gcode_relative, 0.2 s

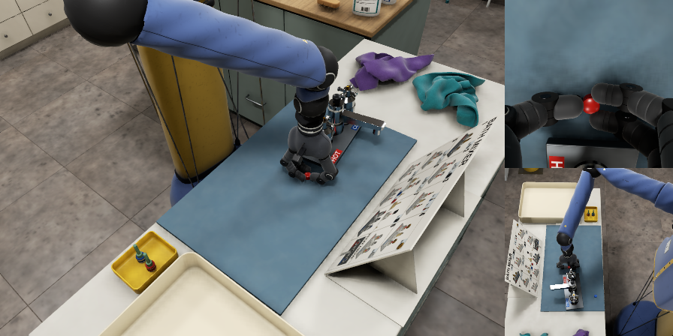R 679 -123 13, 0 0 -100, -95 -30 0, 6, tips 0 -17 158, 15 12 160, -15 12 160. Camera 1189 -670 885, -54 39 -74, 64 76 -7

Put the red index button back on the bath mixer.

G91 G1 X-0.2 Y1.9 Z13.5 A0.0 B0.0 C0.0 S0.0
M100 (thumb) 0.0 1.1 0.3
